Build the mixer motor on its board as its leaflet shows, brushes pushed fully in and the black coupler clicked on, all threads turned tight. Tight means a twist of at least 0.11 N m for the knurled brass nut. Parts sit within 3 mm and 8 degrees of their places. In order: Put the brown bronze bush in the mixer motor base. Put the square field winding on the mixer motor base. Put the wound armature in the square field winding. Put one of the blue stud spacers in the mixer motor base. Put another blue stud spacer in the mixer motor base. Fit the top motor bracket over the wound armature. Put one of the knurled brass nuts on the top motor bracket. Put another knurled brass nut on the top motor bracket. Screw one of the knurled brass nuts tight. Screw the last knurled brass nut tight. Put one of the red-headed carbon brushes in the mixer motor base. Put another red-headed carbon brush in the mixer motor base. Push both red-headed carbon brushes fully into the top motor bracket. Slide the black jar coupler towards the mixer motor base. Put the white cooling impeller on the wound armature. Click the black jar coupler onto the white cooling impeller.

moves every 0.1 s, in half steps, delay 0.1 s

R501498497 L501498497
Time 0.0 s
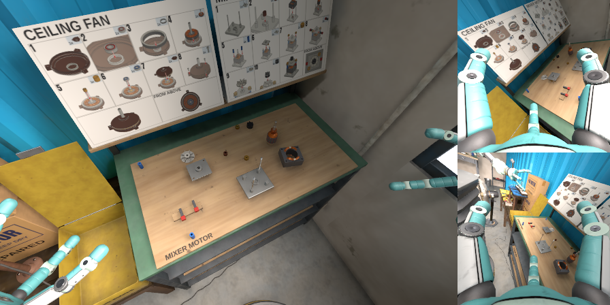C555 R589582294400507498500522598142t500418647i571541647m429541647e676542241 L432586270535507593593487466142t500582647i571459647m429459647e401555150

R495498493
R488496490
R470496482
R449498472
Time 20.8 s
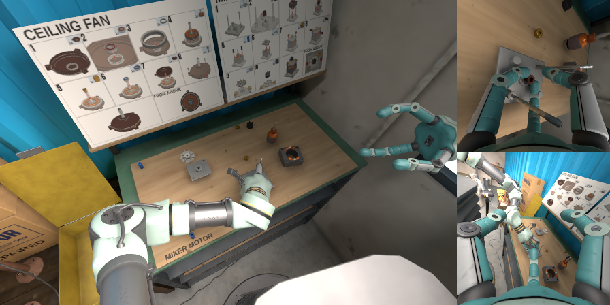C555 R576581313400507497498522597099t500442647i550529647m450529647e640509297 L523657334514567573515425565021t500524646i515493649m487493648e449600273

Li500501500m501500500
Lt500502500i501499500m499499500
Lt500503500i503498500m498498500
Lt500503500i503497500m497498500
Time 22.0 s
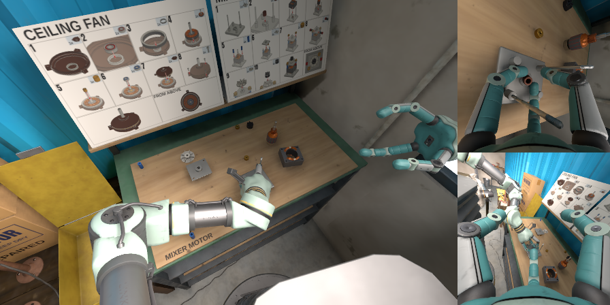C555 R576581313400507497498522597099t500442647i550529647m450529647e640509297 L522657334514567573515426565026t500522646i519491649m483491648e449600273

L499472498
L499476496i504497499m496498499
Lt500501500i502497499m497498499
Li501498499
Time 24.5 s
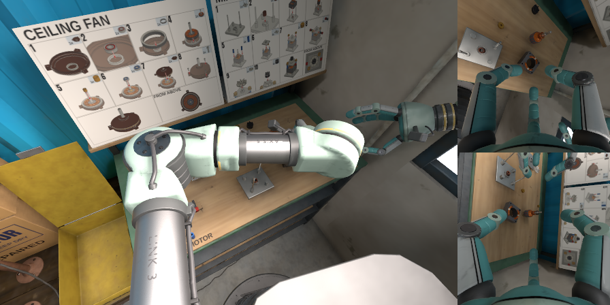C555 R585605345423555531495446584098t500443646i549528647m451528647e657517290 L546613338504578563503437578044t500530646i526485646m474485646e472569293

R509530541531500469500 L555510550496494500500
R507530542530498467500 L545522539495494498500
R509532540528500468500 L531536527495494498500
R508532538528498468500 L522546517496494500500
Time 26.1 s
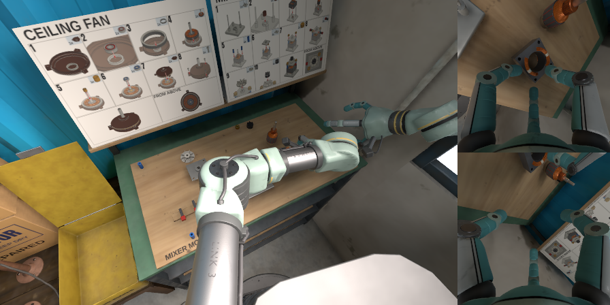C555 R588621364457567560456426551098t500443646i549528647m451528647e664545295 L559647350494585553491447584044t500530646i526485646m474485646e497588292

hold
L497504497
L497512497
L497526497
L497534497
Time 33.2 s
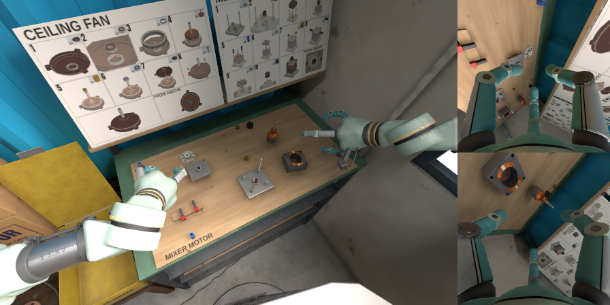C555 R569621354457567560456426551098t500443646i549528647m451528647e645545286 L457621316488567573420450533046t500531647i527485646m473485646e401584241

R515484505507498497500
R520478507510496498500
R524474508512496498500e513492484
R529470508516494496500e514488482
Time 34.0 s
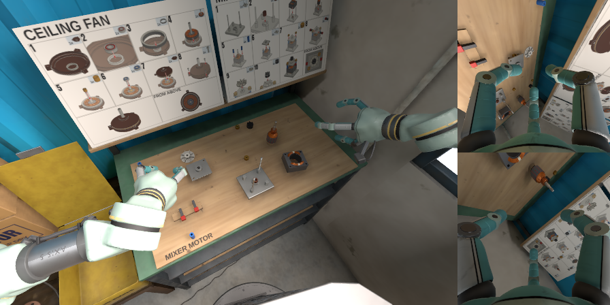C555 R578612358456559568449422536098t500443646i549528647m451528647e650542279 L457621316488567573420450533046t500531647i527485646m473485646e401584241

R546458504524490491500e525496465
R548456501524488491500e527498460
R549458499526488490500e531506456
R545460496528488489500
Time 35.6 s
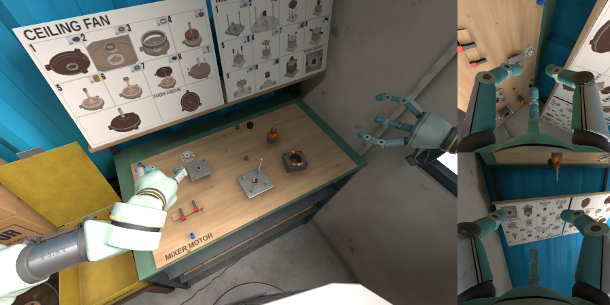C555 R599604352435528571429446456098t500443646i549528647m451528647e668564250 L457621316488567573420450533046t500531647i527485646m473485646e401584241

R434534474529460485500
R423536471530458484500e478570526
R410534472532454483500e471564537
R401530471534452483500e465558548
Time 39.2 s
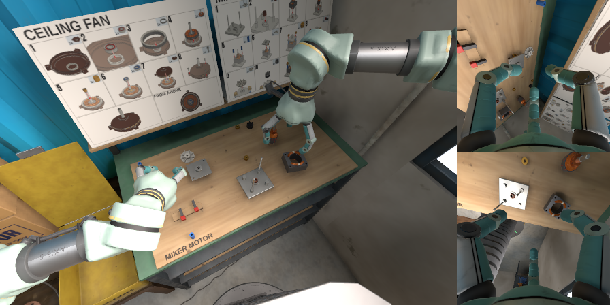C555 R540613344500600500598500519098t500443646i549528647m451528647e600541309 L457621316488567573420450533046t500531647i527485646m473485646e401584241

R501498497
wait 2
B501497500
B503485500
B505470500
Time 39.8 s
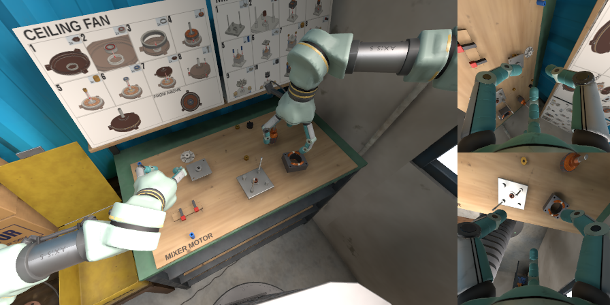C555 R540613344501600500598499519098t500443646i549528647m451528647e600541309 L457621316489567574420450533046t500531647i527485646m473485646e401584242

B507459500
B508457500
B506465500
B503481500
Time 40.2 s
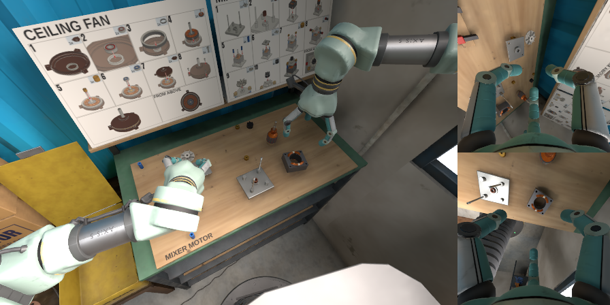C555 R557613352500600500598500519098t500443646i549528647m451528647e615541315 L474621324488567573421449533046t500531647i527485646m473485646e415584249

hold
hold
hold
hold
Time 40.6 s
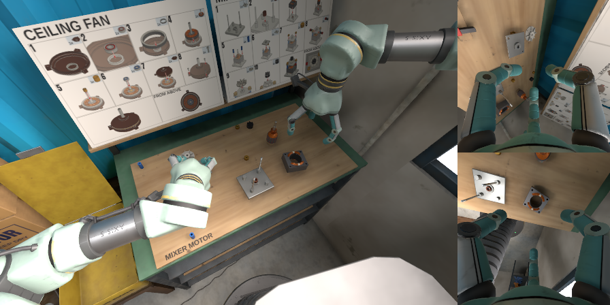C555 R556612351501600500598499519098t500443646i549528647m451528647e618540318 L474621323489567574420450533046t500531647i527485646m473485646e419584249

hold
hold
hold
hold
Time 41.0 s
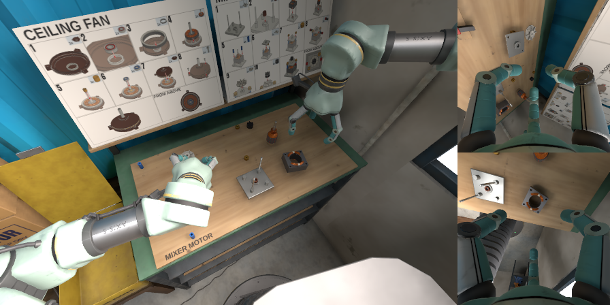C555 R559613353500600500598500519098t500443646i549528647m451528647e619541317 L476621324488567573420450533046t500531647i527485646m473485646e419584250

hold
hold
hold
R504514499t500499500i501501500m499501500
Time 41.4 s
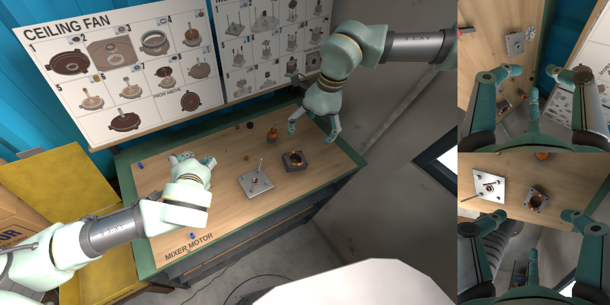C555 R558613352501600500598499519098t500443646i549528647m451528647e619541317 L475621324489567574420450533046t500531647i527485646m473485646e419584250

R504534500
R503566501
R501590504
R503610503
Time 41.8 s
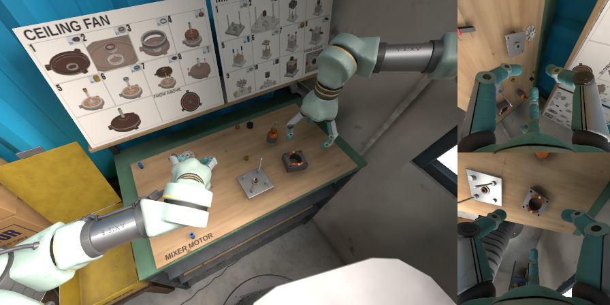C555 R558621353500600500598500519099t500442646i550529647m450529647e618544318 L475621324488567573420450533046t500531647i527485646m473485646e419584250

R503610503
R503590501
R502562499
R501530497
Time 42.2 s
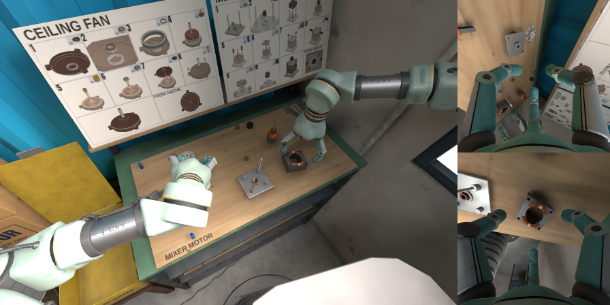C555 R558641354501600500598500519099t500442646i550529647m450529647e616557320 L475621324488567573420450533046t500531647i527485646m473485646e419584250

hold
R501498497
hold
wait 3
R504496499
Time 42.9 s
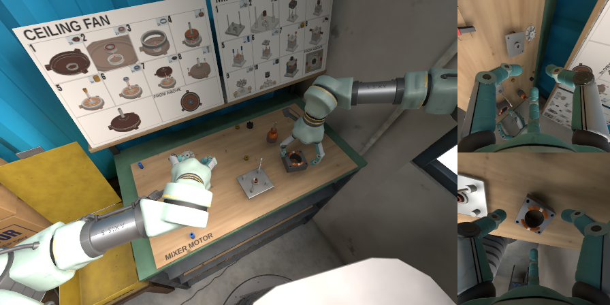C555 R558643354500600500598500519099t500442646i550529647m450529647e616560320 L475621324488567573420450533046t500531647i527485646m473485646e419584250

hold
hold
hold
R501504497
R503514497
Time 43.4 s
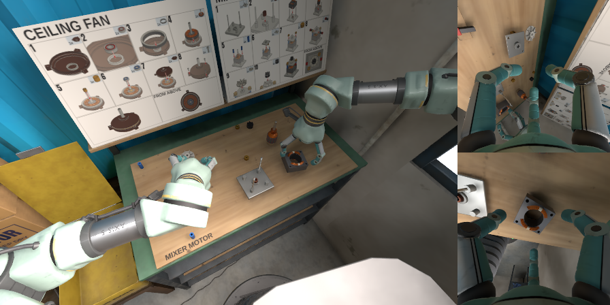C555 R559643354500600500598500519099t500442646i550529647m450529647e616559320 L475621324488567573420450533046t500531647i527485646m473485646e419584250

R504530499
R504542499
R504550499
R503550497
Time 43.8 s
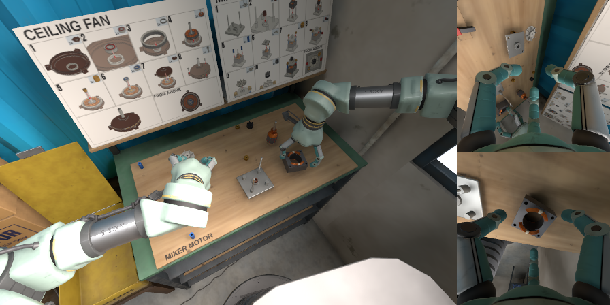C555 R559648354500600500598500519099t500442646i550529647m450529647e616563320 L475621324488567573420450533046t500531647i527485646m473485646e419584250

R501538497
R501524497
R501510497
hold
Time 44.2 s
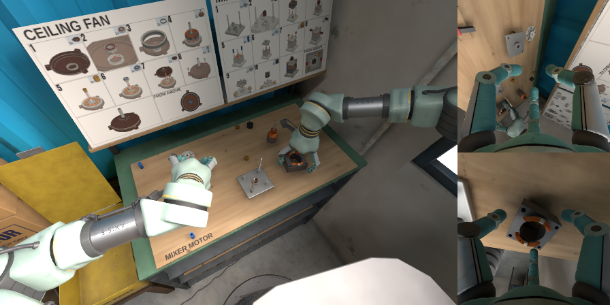C555 R559656354500600500598500519099t500442646i550529647m450529647e614568320 L475621324488567573420450533046t500531647i527485646m473485646e419584250

hold
Rt500505500i497498500m503498500
Rt500512500i490494500m510494500
Ri490494500m510494500
Rt500508500i490494500m510494500
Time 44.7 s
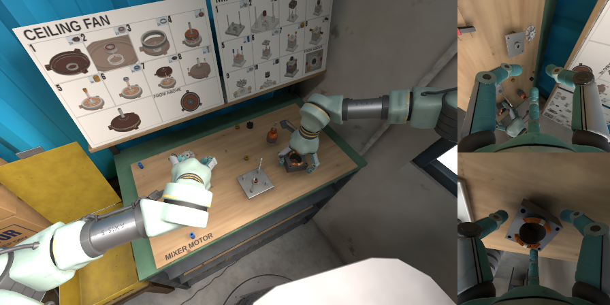C555 R559657354500600500598500519091t500448647i546527647m453527647e614568320 L475621324488567573420450533046t500531647i527485646m473485646e419584250

Rt500510500i490494500m510494500
Rt500501500i499499500m501499500
R501498497t500512497i484491496m515492496
Rt500524493i468482488m530483488
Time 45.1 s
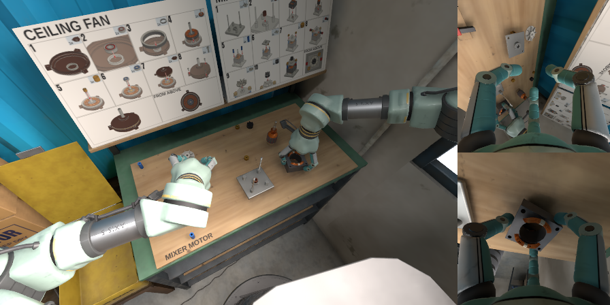C555 R559657354500600500598500519075t500455647i540523647m461522647e614568320 L475621324488567573420450533046t500531647i527485646m473485646e419584250

Rt500533488i458477480m540478480
Rt500531489i459479481m539479481
Rt500530490i460480482m539480482
Rt500529490
Rm540481482
hold
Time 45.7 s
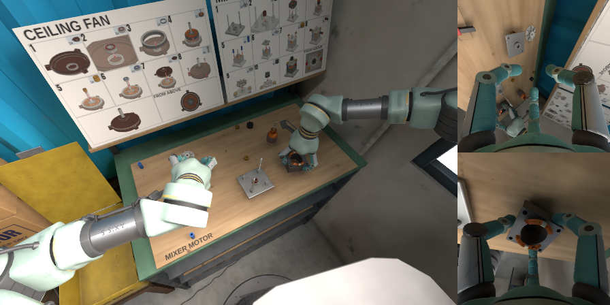C555 R559657354500600500598500519068t500460645i538521646m463520646e614569320 L475621324488567573420450533046t500531647i527485646m473485646e419584250

R502492499
R502484499
R502466499501498502500
R499442498501496502500i459480481
R496420495500492500500
R493406492500490500500
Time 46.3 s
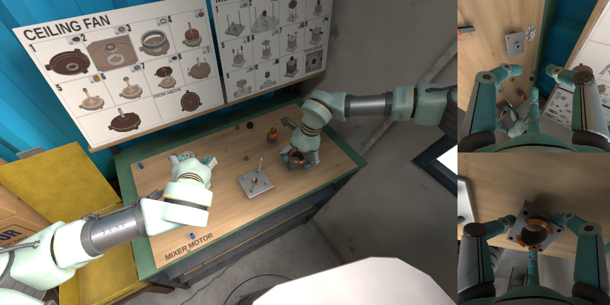C555 R559653354500600500598500520068t500460645i538521646m463520646e616566320 L475621324488567573420450533046t500531647i527485646m473485646e419584250

R482406487500488500500
R470416482500488500500i459481481m541482481
R451432472498488501500
R435444463498488501500
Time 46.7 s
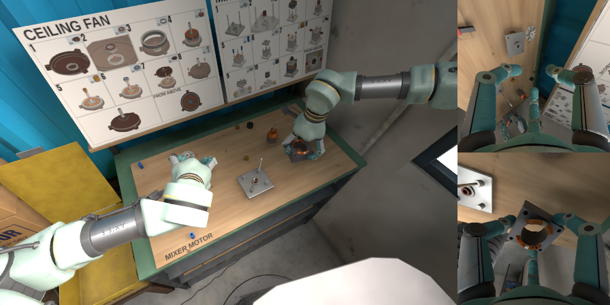C555 R556637352500600500596500527068t500460645i538521646m463520646e616555320 L475621324488567574420450533046t500531647i527485646m473485646e419584250

R424454458500488500500
R414460453500488500500
R411462450500488500500
R410464449500488500500
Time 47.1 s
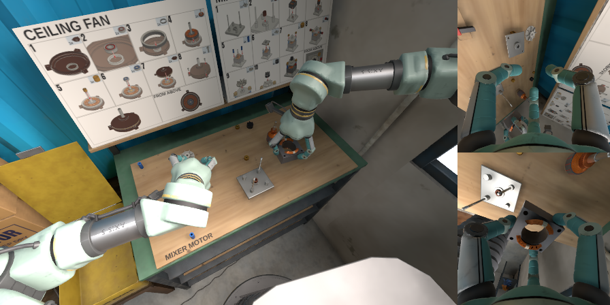C555 R543629345500600500594500534068t500460645i538521646m463521646e607550321 L475621324488567573420450533046t500531647i527485646m473485646e419584250

R415468451500488500500t500527491i458482481m541482481
R421478455500490500500
R442494466500490500500
R469512480500492500500
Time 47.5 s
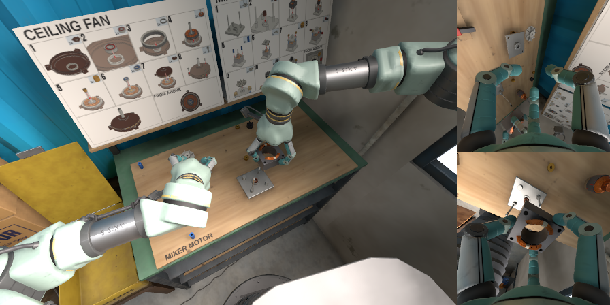C555 R526624336500600499591500541068t500461645i538521646m463521646e593547320 L475621324488567573420450533046t500531647i527485646m473485646e419584250

R493516492501494502500
R501510497
R504498499
R503494497500500500500
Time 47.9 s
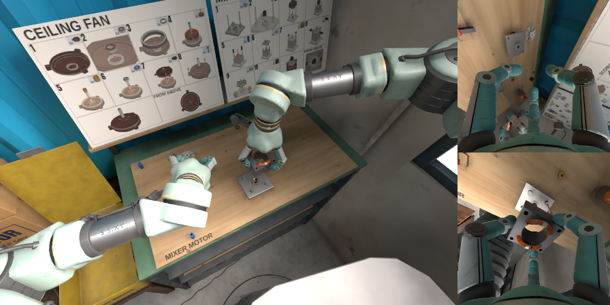C555 R522627334500600500589500545068t500461645i538521646m463521646e589549320 L475621324489567573420450533046t500531647i527485646m473485646e419584250

Rt500525491i457481480m543482480
hold
hold
hold
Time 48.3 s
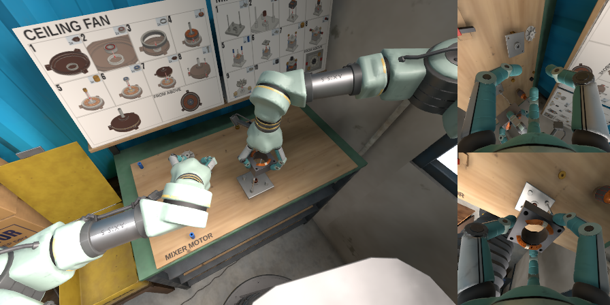C555 R522627334500600500589500545068t500461645i538521646m463521646e589549320 L475621324489567574420450533046t500531647i527485646m473485646e419584250

hold
R504494499
R506494498
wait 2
Rt500524492i456482480
hold
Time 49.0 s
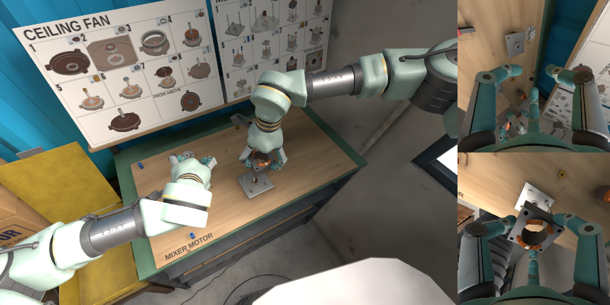C555 R522627334500600500589500545068t500461645i538522646m463521646e589549320 L475621324488567573420450533046t500531647i527485646m473485646e419584250

hold
R501498497
R501502497
R499510498
R499514498500498500500m544483480
R499514498
